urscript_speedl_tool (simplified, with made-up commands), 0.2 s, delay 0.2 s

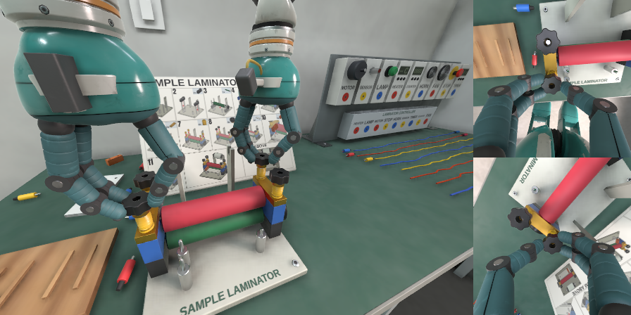R 46 120 260, 0 100 -2, -89 1 45, 19, tips 0 -20 145, 12 16 146, -12 17 146. L -113 119 142, 0 100 1, 98 0 20, 19, tips 0 20 145, 12 -18 146, -12 -15 146. Base. Head 0 26. Camera 265, 0 44 90, 100 0 0

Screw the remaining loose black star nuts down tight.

right: speedl(in_tool([0.000, -0.002, 0.003, -0.01, 0.00, 2.16]), a=5)
right: rq_move(245)
right: set_thumb([0.000, 0.000, 0.000])
right: set_index([0.000, 0.000, 0.000])
right: set_middle([0.000, 0.000, 0.000])
left: speedl(in_tool([0.000, -0.010, 0.000, 0.01, 0.00, 2.06]), a=5)
left: rq_move(247)
left: set_thumb([0.000, 0.000, 0.000])
left: set_index([0.000, 0.006, -0.003])
left: set_middle([0.000, 0.000, 0.000])
set_base([0.000, 0.000, 0.00])
set_head([0.00, 0.00])
